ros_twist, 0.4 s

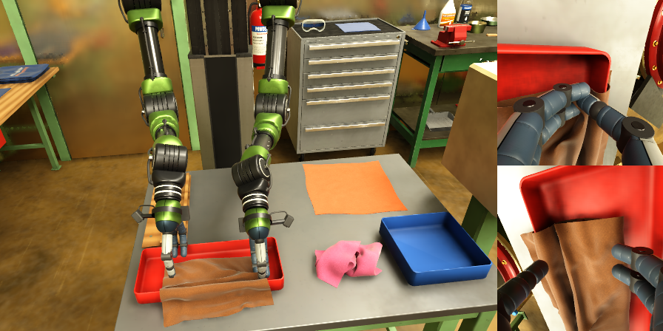R 759 -49 919, 28 4 -96, -96 -1 -28, 65, tips 0 -42 146, 12 40 147, -12 40 147. L 769 151 889, 42 6 -90, 90 9 43, 0, tips 0 5 146, 12 1 145, -12 -5 148. Base. Camera 1353 162 1560, -84 -4 -54, -3 100 -4

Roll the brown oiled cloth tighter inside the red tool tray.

right_twist: {linear: {x: -0.018, y: 0.015, z: 0.004}, angular: {x: -0.02, y: 0.20, z: 0.00}}
right_gripper: {position: 0.078}
right_thumb: {thumb_x: 0.000, thumb_y: -0.012, thumb_z: 0.000}
right_index: {index_x: 0.000, index_y: 0.015, index_z: 0.000}
right_middle: {middle_x: 0.000, middle_y: 0.013, middle_z: 0.000}
left_twist: {linear: {x: 0.000, y: 0.000, z: 0.000}, angular: {x: 0.00, y: 0.00, z: 0.00}}
left_gripper: {position: 0.000}
left_thumb: {thumb_x: 0.000, thumb_y: 0.000, thumb_z: 0.000}
left_index: {index_x: 0.000, index_y: 0.000, index_z: 0.000}
left_middle: {middle_x: 0.000, middle_y: 0.000, middle_z: 0.000}
cmd_vel: {linear: {x: 0.000, y: 0.000}, angular: {z: 0.000}}
